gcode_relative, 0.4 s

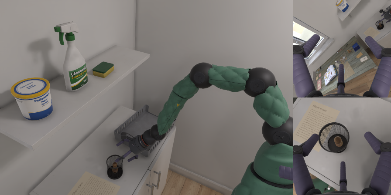R 530 -525 112, 71 -18 -68, 12 -92 36, 102. L 421 69 709, 61 -73 -30, -79 -55 -28, 102. Camera 666 166 987, -28 -76 -58, -95 31 6

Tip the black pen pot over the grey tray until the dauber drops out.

T1 G91 G1 X14.0 Y17.7 Z-25.4
